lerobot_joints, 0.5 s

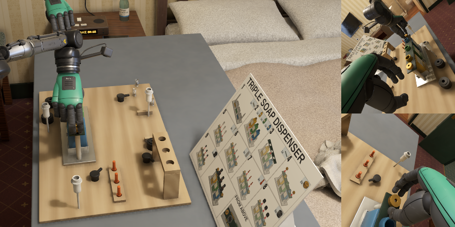R joints 140 11 -123 89 114 -105 156, 502 -96 135, 0 0 -100, -10 -100 0, 28, tips 15 25 125, 24 68 126, 6 69 126, -10 40 64, -22 39 58. L joints 136 82 -110 100 143 -73 -66, 476 279 203, 13 -28 -95, -15 94 -30, 28, tips 15 -25 124, 24 -68 125, 7 -68 125, -10 -40 66, -21 -39 60. Torso joints 168. Base. Camera 483 -1174 902, 20 80 -56, 98 -22 4
{"right_j1.pos": 139.5, "right_j2.pos": 11.2, "right_j3.pos": -122.8, "right_j4.pos": 88.6, "right_j5.pos": 113.7, "right_j6.pos": -104.8, "right_j7.pos": 156.0, "right_grip.pos": 30, "right_thumb_x.pos": 15.1, "right_thumb_y.pos": 25.0, "right_thumb_z.pos": 124.6, "right_index_x.pos": 23.6, "right_index_y.pos": 68.1, "right_index_z.pos": 125.7, "right_middle_x.pos": 6.1, "right_middle_y.pos": 68.9, "right_middle_z.pos": 126.0, "right_ring_x.pos": -9.7, "right_ring_y.pos": 40.3, "right_ring_z.pos": 63.8, "right_little_x.pos": -21.6, "right_little_y.pos": 39.5, "right_little_z.pos": 58.1, "left_j1.pos": 136.3, "left_j2.pos": 81.7, "left_j3.pos": -110.0, "left_j4.pos": 100.1, "left_j5.pos": 143.3, "left_j6.pos": -72.8, "left_j7.pos": -66.0, "left_grip.pos": 29, "left_thumb_x.pos": 14.9, "left_thumb_y.pos": -25.0, "left_thumb_z.pos": 124.0, "left_index_x.pos": 24.2, "left_index_y.pos": -67.9, "left_index_z.pos": 125.5, "left_middle_x.pos": 6.6, "left_middle_y.pos": -68.0, "left_middle_z.pos": 125.3, "left_ring_x.pos": -9.9, "left_ring_y.pos": -40.1, "left_ring_z.pos": 66.1, "left_little_x.pos": -21.0, "left_little_y.pos": -38.7, "left_little_z.pos": 59.6, "t1.pos": 168.0, "forward.pos": 0.0, "left.pos": 0.0, "turn_left.pos": 0.0}

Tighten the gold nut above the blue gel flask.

{"right_j1.pos": 145.2, "right_j2.pos": 28.4, "right_j3.pos": -120.7, "right_j4.pos": 115.6, "right_j5.pos": 86.0, "right_j6.pos": -82.8, "right_j7.pos": 115.0, "right_grip.pos": 30, "right_thumb_x.pos": 14.4, "right_thumb_y.pos": 24.9, "right_thumb_z.pos": 124.6, "right_index_x.pos": 23.5, "right_index_y.pos": 68.0, "right_index_z.pos": 125.8, "right_middle_x.pos": 6.1, "right_middle_y.pos": 68.7, "right_middle_z.pos": 126.0, "right_ring_x.pos": -9.7, "right_ring_y.pos": 40.2, "right_ring_z.pos": 66.1, "right_little_x.pos": -21.5, "right_little_y.pos": 39.3, "right_little_z.pos": 59.2, "left_j1.pos": 136.1, "left_j2.pos": 81.6, "left_j3.pos": -110.2, "left_j4.pos": 100.0, "left_j5.pos": 143.3, "left_j6.pos": -72.6, "left_j7.pos": -66.2, "left_grip.pos": 29, "left_thumb_x.pos": 15.0, "left_thumb_y.pos": -24.8, "left_thumb_z.pos": 124.0, "left_index_x.pos": 24.2, "left_index_y.pos": -67.9, "left_index_z.pos": 125.5, "left_middle_x.pos": 6.6, "left_middle_y.pos": -68.1, "left_middle_z.pos": 125.3, "left_ring_x.pos": -9.9, "left_ring_y.pos": -40.1, "left_ring_z.pos": 65.8, "left_little_x.pos": -20.7, "left_little_y.pos": -38.7, "left_little_z.pos": 59.7, "t1.pos": 169.6, "forward.pos": 0.0, "left.pos": 0.0, "turn_left.pos": 0.0}
